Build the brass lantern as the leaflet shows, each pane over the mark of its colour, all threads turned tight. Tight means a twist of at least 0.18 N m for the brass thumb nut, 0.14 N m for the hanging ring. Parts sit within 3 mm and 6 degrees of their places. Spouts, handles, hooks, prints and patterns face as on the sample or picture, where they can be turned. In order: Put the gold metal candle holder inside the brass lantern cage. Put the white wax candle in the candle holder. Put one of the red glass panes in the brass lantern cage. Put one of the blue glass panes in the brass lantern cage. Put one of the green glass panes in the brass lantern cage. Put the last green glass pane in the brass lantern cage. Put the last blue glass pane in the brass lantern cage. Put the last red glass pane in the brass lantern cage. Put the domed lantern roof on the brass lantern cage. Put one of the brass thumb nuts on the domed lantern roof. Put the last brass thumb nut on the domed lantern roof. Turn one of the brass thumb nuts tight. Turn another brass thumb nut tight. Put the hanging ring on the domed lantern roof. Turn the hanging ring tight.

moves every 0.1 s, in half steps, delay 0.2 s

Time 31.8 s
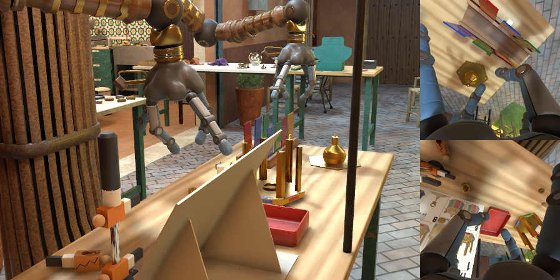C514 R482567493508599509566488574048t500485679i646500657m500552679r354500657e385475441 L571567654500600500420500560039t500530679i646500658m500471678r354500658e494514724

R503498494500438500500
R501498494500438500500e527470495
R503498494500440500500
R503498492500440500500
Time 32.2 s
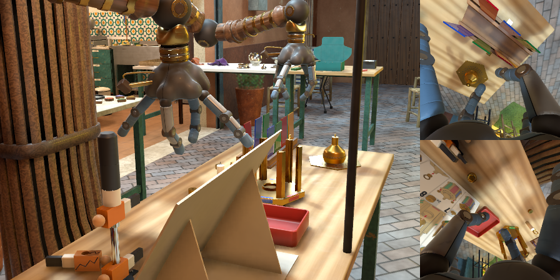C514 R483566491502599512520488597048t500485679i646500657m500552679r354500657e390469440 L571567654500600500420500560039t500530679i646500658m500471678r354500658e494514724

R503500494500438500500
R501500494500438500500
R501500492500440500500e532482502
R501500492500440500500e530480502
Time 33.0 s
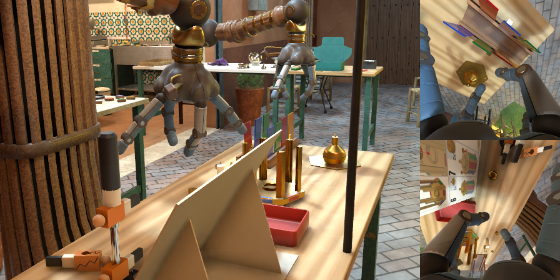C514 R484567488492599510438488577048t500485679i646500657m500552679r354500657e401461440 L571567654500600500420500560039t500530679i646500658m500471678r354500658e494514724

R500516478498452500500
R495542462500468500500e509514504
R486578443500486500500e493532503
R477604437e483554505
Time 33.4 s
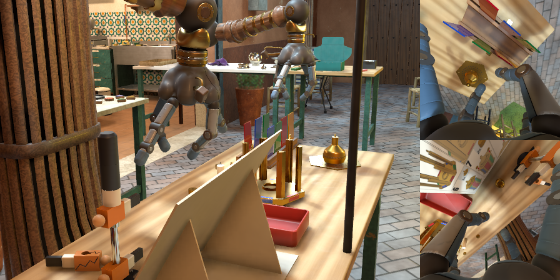C514 R485570484489599505412488547048t500485679i646500657m500552679r354500657e404461440 L571567654500600499420500560039t500530679i646500658m500471678r354500658e494514724

R465614445e478564508
R465604459e482556509
R471580472
R479550484
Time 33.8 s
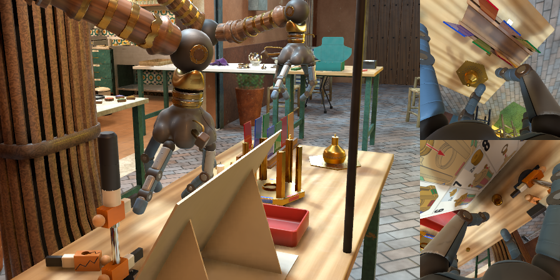C514 R480592472488599506411487544048t500485679i646500657m500552679r354500657e400472442 L571566654500600500420500560039t500530679i646500658m500471678r354500658e494514724

R489520494
R498504500
hold
hold
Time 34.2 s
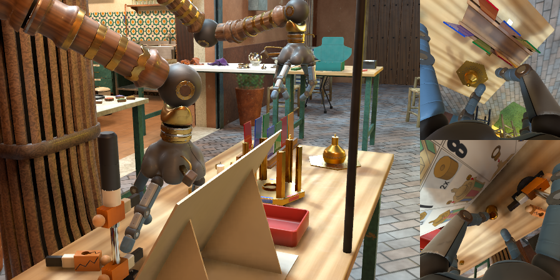C514 R476602468489599505411488544048t500485679i646500657m500552679r354500657e398476443 L571566654500600500420500560039t500530679i646500658m500471678r354500658e494514724

R498498502
hold
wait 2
R498514502
R498532502
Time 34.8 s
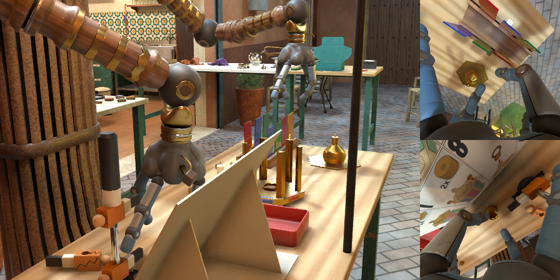C514 R477602469489599505411488544048t500485679i646500657m500552679r354500657e398476443 L571567654500600500420500560039t500530679i646500658m500471678r354500658e494514724

R497542504
R498540500
R498534502
R498522500
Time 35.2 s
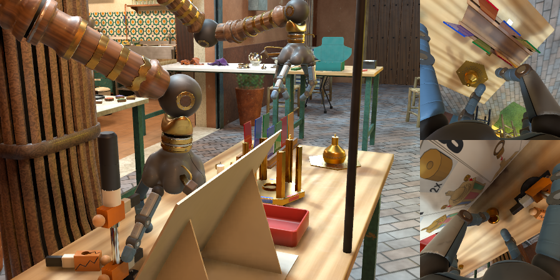C514 R476610469489599505411488544048t500485679i646500657m500552679r354500657e400482445 L571567654500600500420500560039t500530679i646500658m500471678r354500658e494514724

R498510502
hold
hold
hold
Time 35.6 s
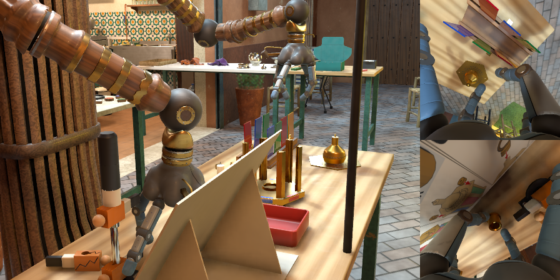C514 R476613469489599505411488544048t500485679i646500657m500552679r354500657e400484445 L571567654500600500420500560039t500530679i646500658m500471678r354500658e494514724

Rt500512496m500494502
R498500500
Rm500494502
Rt500504498m500492500
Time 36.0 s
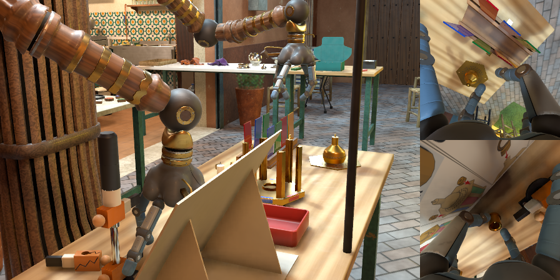C514 R476613469489599505411488544035t500494676i646500657m500549681r354500657e400484445 L571567654500600500420500560039t500530679i646500658m500471678r354500658e494514724

Rt500501499m500491499
Rt500501500m500490499
Rt500500501m500490499
Rm500489498
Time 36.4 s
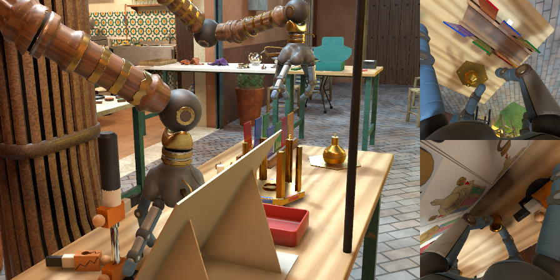C514 R476613469489599505411488544028t500495676i646500657m500543682r354500657e400484445 L571567654500600500420500560039t500530679i646500658m500471678r354500658e494514724

hold
R498500500
Rt500503498
hold
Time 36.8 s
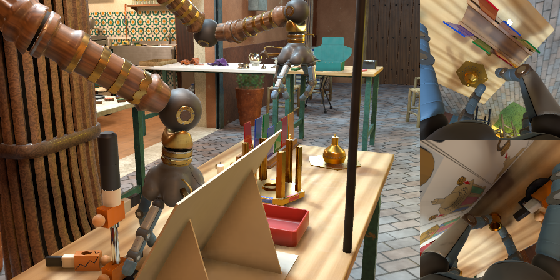C514 R476613469489599505411488544027t500494677i646500657m500541682r354500657e400484445 L571567654500600500420500560039t500530679i646500658m500471678r354500658e494514724

R498494500
R498468502
R501440504e500462488
R516430523e514460490
R532434545502500500500e533472498
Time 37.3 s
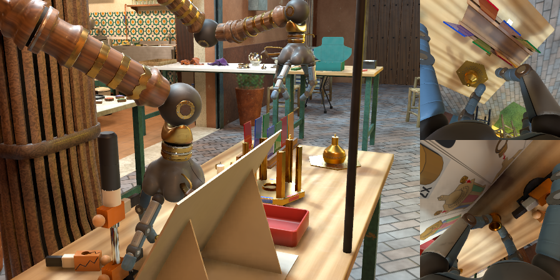C514 R477605469489599505411488544027t500494677i646500657m500540682r354500657e399480444 L571566654500600500420500560039t500530679i646500658m500471678r354500658e494514724

R546440561502504500500e548484505
R552444569500506500500e557486509
R554448571500508500500e563492514
R554450571500512500500e560492515
